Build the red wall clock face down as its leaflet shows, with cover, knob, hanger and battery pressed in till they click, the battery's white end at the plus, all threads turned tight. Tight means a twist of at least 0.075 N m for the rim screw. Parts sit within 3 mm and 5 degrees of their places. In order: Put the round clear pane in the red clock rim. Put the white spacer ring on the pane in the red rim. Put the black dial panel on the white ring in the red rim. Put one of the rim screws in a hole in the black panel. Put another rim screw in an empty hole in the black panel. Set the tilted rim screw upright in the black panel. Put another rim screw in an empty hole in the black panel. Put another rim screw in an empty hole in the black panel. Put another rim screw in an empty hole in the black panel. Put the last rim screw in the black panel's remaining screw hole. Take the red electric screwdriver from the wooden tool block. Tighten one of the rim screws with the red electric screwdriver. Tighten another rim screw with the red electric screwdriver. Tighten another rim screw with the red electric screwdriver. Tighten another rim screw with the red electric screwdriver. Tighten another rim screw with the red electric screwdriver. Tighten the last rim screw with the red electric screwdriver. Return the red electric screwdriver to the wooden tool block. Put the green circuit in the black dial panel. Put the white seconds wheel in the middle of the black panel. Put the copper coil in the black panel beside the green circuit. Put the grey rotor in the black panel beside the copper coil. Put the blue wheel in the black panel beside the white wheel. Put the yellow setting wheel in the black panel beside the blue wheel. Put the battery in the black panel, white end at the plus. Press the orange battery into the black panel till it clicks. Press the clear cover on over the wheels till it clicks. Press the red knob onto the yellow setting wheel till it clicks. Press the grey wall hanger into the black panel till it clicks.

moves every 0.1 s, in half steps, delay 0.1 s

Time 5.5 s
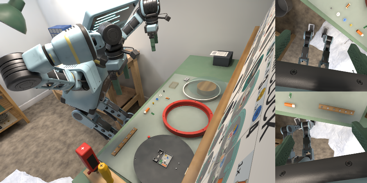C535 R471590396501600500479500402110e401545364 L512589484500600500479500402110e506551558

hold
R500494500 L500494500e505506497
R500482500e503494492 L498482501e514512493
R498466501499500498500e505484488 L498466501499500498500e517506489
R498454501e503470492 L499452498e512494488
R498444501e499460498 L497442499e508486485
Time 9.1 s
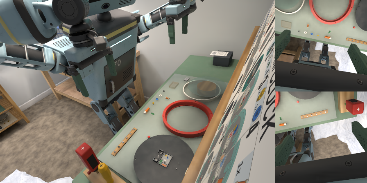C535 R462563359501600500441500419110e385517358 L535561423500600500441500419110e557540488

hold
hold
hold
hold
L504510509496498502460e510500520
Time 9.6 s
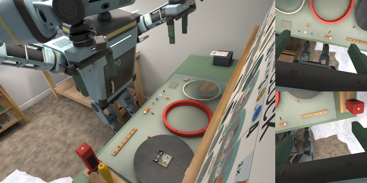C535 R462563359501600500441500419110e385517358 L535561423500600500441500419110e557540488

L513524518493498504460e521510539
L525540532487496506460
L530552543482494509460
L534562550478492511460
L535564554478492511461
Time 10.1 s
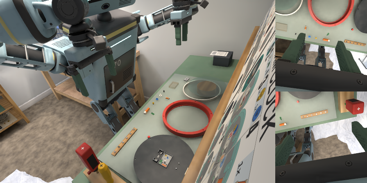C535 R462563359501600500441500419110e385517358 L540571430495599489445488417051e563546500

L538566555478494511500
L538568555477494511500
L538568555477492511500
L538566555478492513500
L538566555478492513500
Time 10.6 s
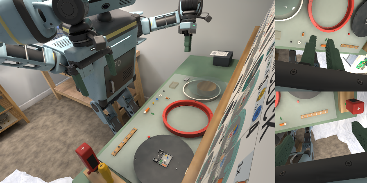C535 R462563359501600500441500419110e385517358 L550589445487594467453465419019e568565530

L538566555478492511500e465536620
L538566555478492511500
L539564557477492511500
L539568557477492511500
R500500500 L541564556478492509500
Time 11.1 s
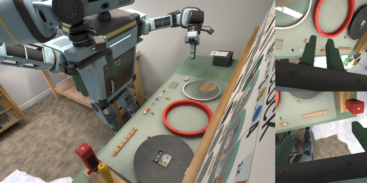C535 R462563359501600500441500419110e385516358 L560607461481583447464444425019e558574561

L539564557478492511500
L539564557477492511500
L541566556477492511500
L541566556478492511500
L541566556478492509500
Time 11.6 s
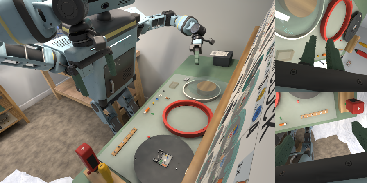C535 R462563359501600500441500419110e385517358 L571625476477567430475426437019e546573579

L539564557478494509500
L537562553478494511500
L534560546480494510500
L525556532485494505500
L515548517488496503500
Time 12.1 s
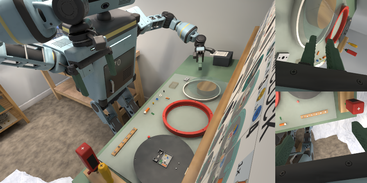C535 R462563359501600500441500419110e385517358 L580641490477550417486414452019e543576582

L506540499
L499532489
L497522488e508508489
L497514495
L500506496
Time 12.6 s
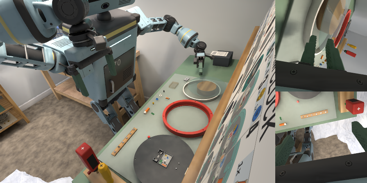C535 R462563359501600500441500419110e385516358 L581650490477547415488412455019e545582578

L499504498
hold
hold
L504500500
L509500500
L515500499
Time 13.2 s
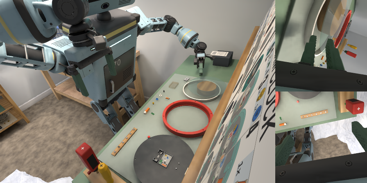C535 R462563359501600500441500419110e385516358 L582651489478547415488412455019e545582578

L521500497
L525500497
L524498495501500502500
L519498497
L513500498
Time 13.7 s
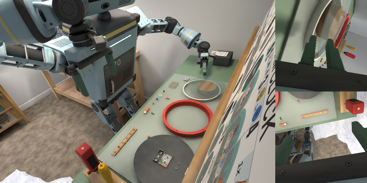C535 R462563359501600500441500419110e385516358 L588651489477547415488412454019e547585575

hold
hold
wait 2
Le493514504
Le489522505
Le489522505
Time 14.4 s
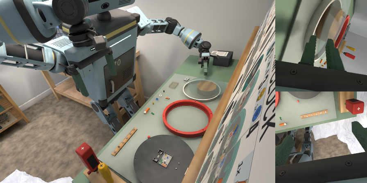C535 R462563359501600500441500419110e385517358 L589651488477547415488412454019e547587574

Le490518503
Le488520503
Le487524502
Le487524502
Le487522502
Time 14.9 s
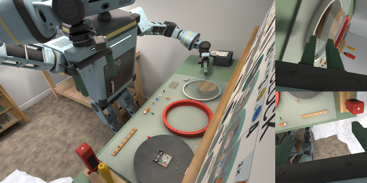C535 R462563359501600500441500419110e385517358 L588651489477547415488412454019e544593575

Le487526500
Le484528499
Le484530499
Le483532497
Le485528496
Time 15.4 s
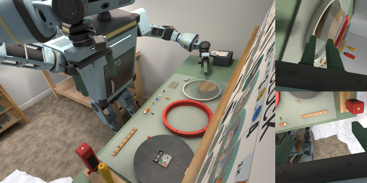C535 R462563359501600500441500419110e385517358 L588651489477547415488412454019e540600575

L501498502
hold
hold
hold
L497502495
L497502490
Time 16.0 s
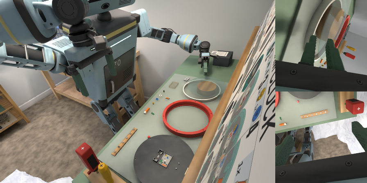C535 R462563359501600500441500419110e385517358 L588651489477547415488412454019e538603575

L495504485499498498500
L495506480
L492510479
L493508477
L494508478498500501500
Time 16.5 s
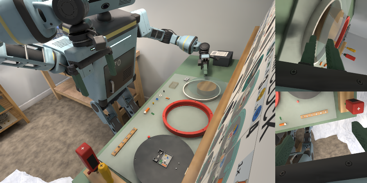C535 R462563359501600500441500419110e385517358 L587653484478547415488412454019e538606573

L495504480496500502500
L497498484492500502500
L497490488487500504500
L497482495480500505500
L498476496478500506500
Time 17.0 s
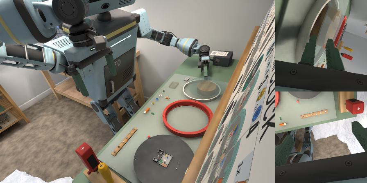C535 R462563359501600500441500419110e385517358 L586652480477540411490408462020e537610570

L499476498478500506500
L501478497478500506500
L500484500482500504500
L500488500487500502500
hold
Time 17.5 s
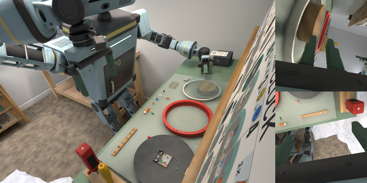C535 R462563359501600500441500419110e385517358 L586647479476523406494403478020e535614569

hold
hold
L500500500500500500480
hold
hold
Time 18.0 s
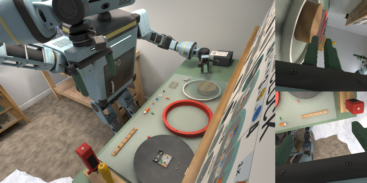C535 R462563359501600500441500419110e385517358 L586646479476521405494402480006e535614569

hold
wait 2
L500492500
L500484500
L498472496
L491466491
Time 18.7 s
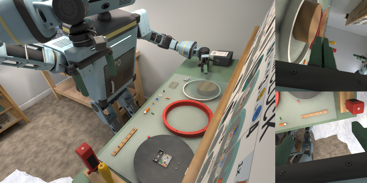C535 R462563359501600500441500419110e385517358 L586645479476521405494402480001e535614569

L480470477
L467478460498502501500e503492505
L454486442500504500500e502500499
L444494432e497510490
L440498427500502500500e497518484
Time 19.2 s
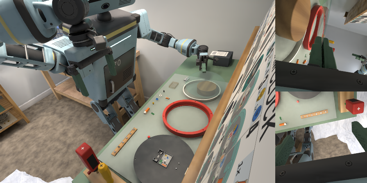C535 R462563359501600500441500419110e385517358 L579638471475522406494402479001e535611571

L439498425e501518479
L437502426500504500500e504522476
L439498425e506522471
L439498425
L439498425500502500500
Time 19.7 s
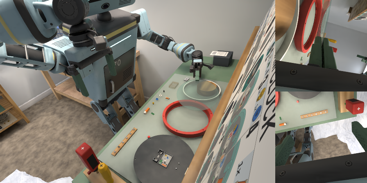C535 R462563359501600500441500419110e385517358 L561638448473523407493403478001e536617564

L441500429503504501500
L444498432503504501500
L455496444506502499500
L466496459510500497500
L481494476511500495500
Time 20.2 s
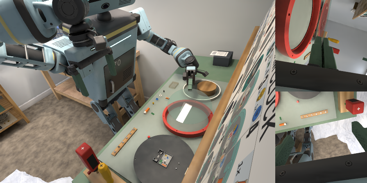C535 R462563359501600500441500419110e385517358 L548639432471527408492404474001e540619555

L492496488509502496500
L498496496
hold
hold
L499502498
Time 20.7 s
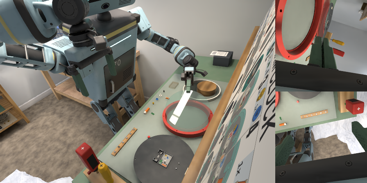C535 R462563359501600500441500419110e385517358 L545638428472534410489406468001e544616552

L498508496
L497514495499500503500
L496520493
L495522494e496508493
L496522493496498502500
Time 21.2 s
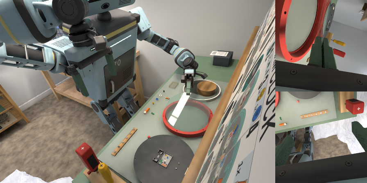C535 R462563359501600500441500419110e385517358 L545642427471534410490406468001e544618551

L499518494494498501500
L498518496494500501500
L499514498
L499512498496500502500
L499510498495500503500
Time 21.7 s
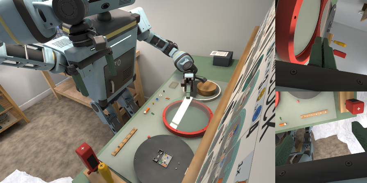C535 R462563359501600500441500419110e385517358 L544647426472531409491405471001e540622549

L499506498
hold
hold
L498500496500500500519
hold
L499500498
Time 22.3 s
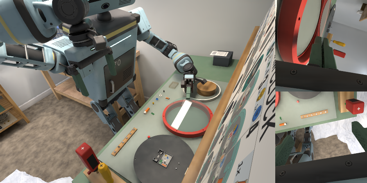C535 R462563359501600500441500419110e385517358 L544648426471529409491404472014e539623549

hold
L500502500504500498500
L500504500508500498500
L501508502515500495500
L500514504523500493500
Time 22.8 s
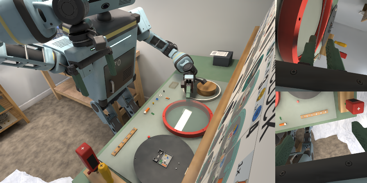C535 R462563359501600500441500419110e385517358 L544648425472532410491405470020e541622549

L501516506529502490500
L502516508532502489500
L504510509532500489500
L505504511527498491500
L503498512520498495500
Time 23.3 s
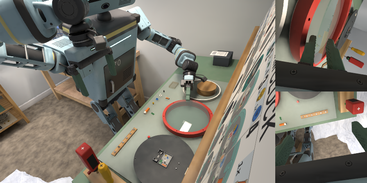C535 R462563359501600500441500419110e385517358 L545652427475556421483417446020e549614546

L503496512510500497500
L503488512504502498500
L503482512
L504472513
L506462517502500499500
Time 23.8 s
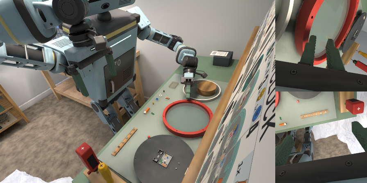C535 R462563359501600500441500419110e385517358 L546650430477564427481423439020e551611547

L514460529510500497504
L526468545520500495500e520454519
L541482562532500489500
L552498579544500485500
L560506591550500484500
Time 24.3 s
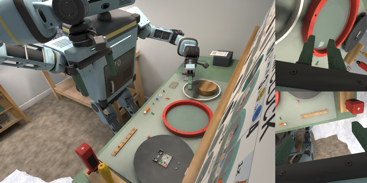C535 R462563359501600500441500419110e385517358 L552641440480575437477434428024e555601552

L563510596550500484500
L564514595547500486500
L564516595542500486500
L563518592540500487500
L560520591537500489500
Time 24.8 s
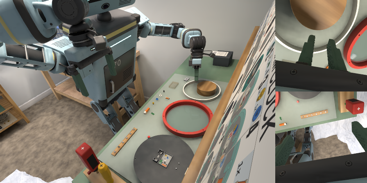C535 R462563359501600500441500419110e385517358 L570644468494597477471476407024e557591556

L552522579531500491500
L541524562523500493500e499488507
L526524539515500495500
L513520518
L503516505504502498500
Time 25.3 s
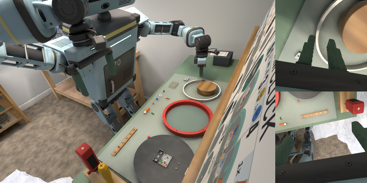C535 R462563359501600500441500419110e385517358 L580650485500600499470499404024e557589558

hold
L499502498500500500500
hold
L500500500
L500502500
L500510500
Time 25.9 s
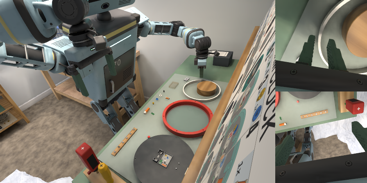C535 R462563359501600500441500419110e385517358 L581651485500600500470500405024e557589558

L503520501
L503530501
L502532499
L502534499
L501530502
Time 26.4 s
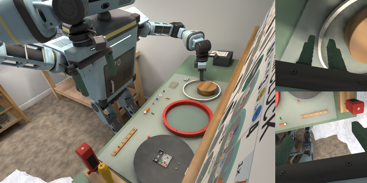C535 R462563359501600500441500419110e385517358 L581657485500600500470500405024e557591557

L500522500
L500514500
hold
L500502500
L500500500500500500476
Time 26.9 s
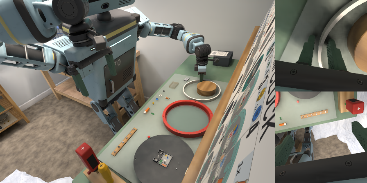C535 R462563359501600500441500419110e385517358 L581662485500600500470500405024e556593557

hold
hold
hold
hold
hold
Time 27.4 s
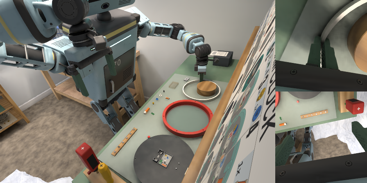C535 R462563359501600500441500419110e385517358 L581662485500600500470500405004e556593556

L500494500
L500486500
L500474500
L499462498
L496452493
L490450485
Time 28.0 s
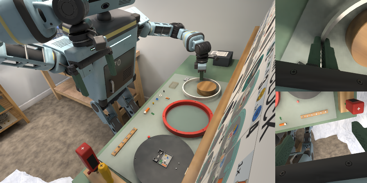C535 R462563359501600500441500419110e385517358 L581657485500600500470500405004e556592557

L478460469
L466472450503500501500
L456486433e518512442
L449494423502500499500
L445498420504500498500
